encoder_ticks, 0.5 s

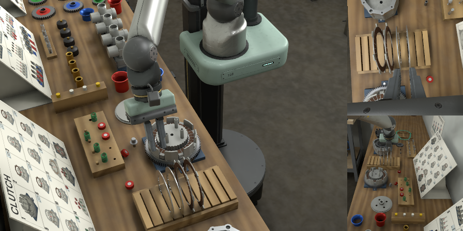R joints 63 29 23 93 5 43 -47, 499 -392 177, 37 -2 -93, 0 -100 2, 14. Torso joints 484. Base. Camera 1284 -608 1024, -69 23 -68, 36 93 -5
2764,2382,2313,3102,2100,2542,1515,14,484,0,0,2048

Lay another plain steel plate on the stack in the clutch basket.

2737,2454,2305,3039,2092,2534,1523,14,484,0,0,2048
